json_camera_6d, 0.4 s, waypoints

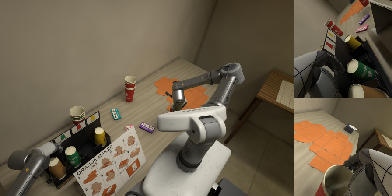R 224 72 1344, -19 67 72, 68 -44 59, 83, tips 11 4 134, 25 105 136, 6 101 135, -11 98 132. L -505 316 944, -28 60 75, -43 62 -66, 78, tips 11 -4 134, 26 -98 135, 7 -98 135, -11 -43 71. Base. Camera 1164, 12 -72 -69
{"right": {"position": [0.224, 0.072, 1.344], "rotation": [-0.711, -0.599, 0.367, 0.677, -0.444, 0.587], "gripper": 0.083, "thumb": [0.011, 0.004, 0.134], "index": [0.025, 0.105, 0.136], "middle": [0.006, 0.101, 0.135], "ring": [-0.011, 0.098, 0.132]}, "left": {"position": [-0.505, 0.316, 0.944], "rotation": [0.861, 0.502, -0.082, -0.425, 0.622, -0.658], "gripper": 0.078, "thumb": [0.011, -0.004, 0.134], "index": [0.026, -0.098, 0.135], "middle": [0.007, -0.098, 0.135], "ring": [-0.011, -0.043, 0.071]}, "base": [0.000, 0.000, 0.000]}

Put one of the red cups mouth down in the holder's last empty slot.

{"right": {"position": [0.225, 0.064, 1.337], "rotation": [-0.712, -0.599, 0.368, 0.677, -0.443, 0.588], "gripper": 0.068, "thumb": [0.010, 0.011, 0.134], "index": [0.024, 0.101, 0.137], "middle": [0.006, 0.099, 0.135], "ring": [-0.011, 0.099, 0.132]}, "left": {"position": [-0.505, 0.316, 0.945], "rotation": [0.861, 0.502, -0.082, -0.425, 0.621, -0.658], "gripper": 0.078, "thumb": [0.011, -0.004, 0.134], "index": [0.026, -0.098, 0.135], "middle": [0.007, -0.098, 0.135], "ring": [-0.010, -0.043, 0.070]}, "base": [0.000, 0.000, 0.000]}
